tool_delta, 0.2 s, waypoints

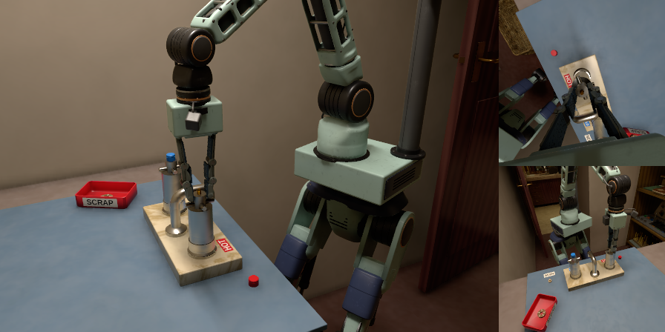R -104 385 806, 0 100 0, -93 0 -36, 27. Base. Camera 581, 0 39 92, 100 0 0

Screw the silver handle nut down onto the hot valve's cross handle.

R500500501500500512473
